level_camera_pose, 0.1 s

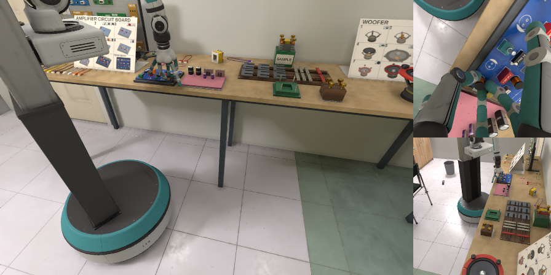R -202 418 1021, 0 99 12, 54 -10 84, 15, tips 0 -16 147, 100 -32 140, 8 11 145, -11 14 147, -99 -32 140. Base. Camera 1239, 0 63 78, 100 1 0
R449604505500599512554490584015t500500500i500500500m500500500r500500500l500500500 B500500500

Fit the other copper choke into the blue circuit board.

R450604505500599512554490584017t500499500l499500500
